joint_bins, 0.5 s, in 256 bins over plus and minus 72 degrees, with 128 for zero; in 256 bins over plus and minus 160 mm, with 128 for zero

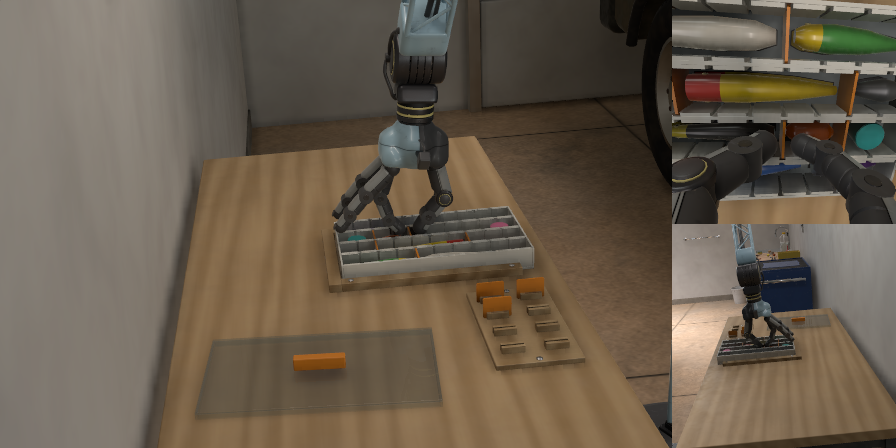R joints -13 75 -37 120 -67 -37 91, 535 -192 52, 9 -3 -100, 91 -39 9, 11, tips 0 -18 176, 30 117 164, 0 16 179, -30 116 164. Torso joints 814. Camera 1320 1208 723, -39 -84 -38, -89 45 -7

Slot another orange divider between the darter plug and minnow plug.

127 126 127 130 126 127 129 21 128 128 128 128 132 125 128 128 127 128 131 125 126
